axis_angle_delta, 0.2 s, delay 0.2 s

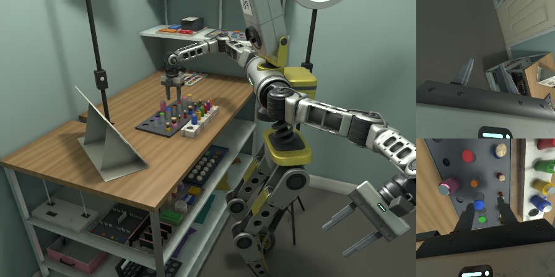R 433 -401 930, 0 0 -100, -89 45 0, 48. L 63 757 1089, 71 4 -70, 45 -80 41, 50. Base. Camera 360 1239 1606, -6 -87 -49, -100 7 0

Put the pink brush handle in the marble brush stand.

right position: 5.4 -6.5 -0.3; rotation: -0.68 -0.74 -0.02 0.3
left position: 0.0 0.0 0.0
base: 0.0 0.0 0.0
